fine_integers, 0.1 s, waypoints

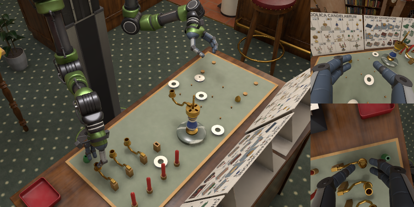R 521 -428 111, -3 -26 -97, -99 11 0, 32, tips 0 -25 145, 12 24 147, -12 25 146. L 520 251 236, 88 -23 -42, -25 -97 0, 50, tips 0 34 146, 12 -33 146, -12 -34 147. Base. Camera 1182 -725 1112, -50 48 -72, 72 70 -4
52142,-42780,11059,19548,-21894,2548,3212,0,-2493,14540,1152,2408,14693,-1151,2450,14608,52000,25080,23641,25186,-3233,16013,5047,0,3431,14554,1151,-3302,14620,-1152,-3350,14687,0,0,0

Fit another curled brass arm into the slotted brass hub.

52141,-42783,10858,19696,-21769,2528,3215,0,-2519,14546,1152,2418,14687,-1152,2434,14610,52003,25068,23644,25187,-3230,16009,5056,0,3279,14556,1151,-3259,14618,-1151,-3383,14691,-16,5,-1
